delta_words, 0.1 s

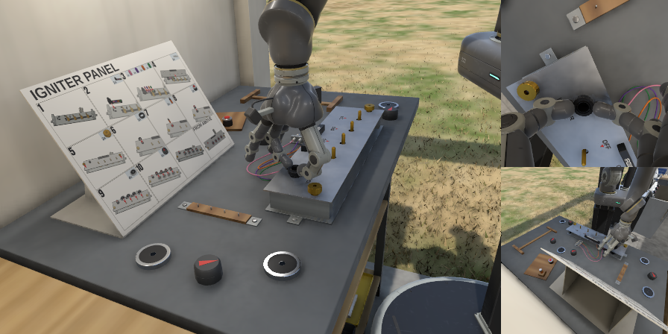R 59 369 691, 1 100 -1, -57 1 82, 23, tips 0 -25 157, 30 110 167, 0 21 160, -30 111 168. Base. Camera 428, -3 46 89, 100 8 0

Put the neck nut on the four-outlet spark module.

R right 1 up 3 ccw 14 open 6t500495501i500500500m500503500r500500500 B500500500
